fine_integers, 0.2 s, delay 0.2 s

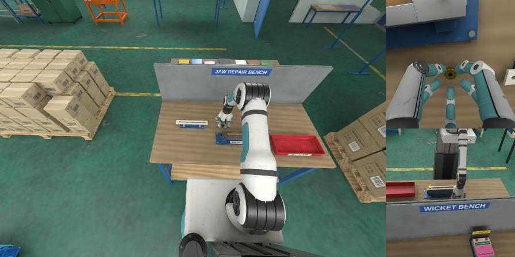R 679 -34 39, 1 0 -100, 87 49 1, 41, tips 0 -29 146, 27 -9 146, 16 23 146, -17 23 146, -27 -9 146. Base. Camera 15 189 944, 56 1 -83, 3 -100 0
67873,-3391,3938,15812,27117,89,4117,0,-2893,14599,2718,-867,14641,1650,2302,14612,-1676,2306,14629,-2727,-909,14642,0,0,0

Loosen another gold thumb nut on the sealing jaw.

67895,-3434,7567,21737,22704,-5,4135,0,-2905,14598,2802,-880,14638,1667,2253,14618,-1681,2285,14629,-2763,-923,14640,-6,-16,2
